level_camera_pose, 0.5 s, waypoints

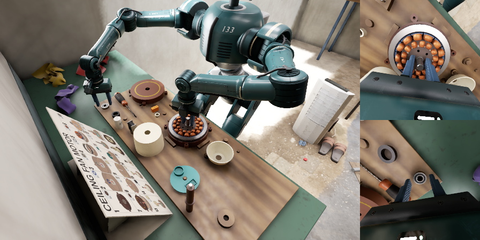R -375 622 741, 0 100 -1, -99 0 -17, 47. L 27 589 577, 4 100 7, 90 -1 -43, 27. Base. Camera 1485, -1 71 71, 100 1 0
R406655435500600499401500483047 L507647394504600507590499457027 B500500500

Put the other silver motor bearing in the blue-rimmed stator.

R406658435500600499402500483047
